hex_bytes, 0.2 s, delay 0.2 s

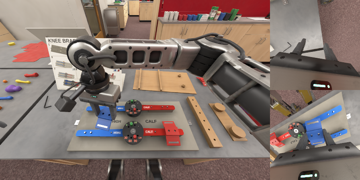R -104 293 156, -2 99 -15, -97 2 22, 51. L -440 281 82, 0 100 0, -42 0 -91, 62. Base. Head 0 47. Camera 430, 0 73 68, 100 0 0

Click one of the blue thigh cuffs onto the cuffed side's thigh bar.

86D96392D81F80B714A0A800800800800800800701800800800800800
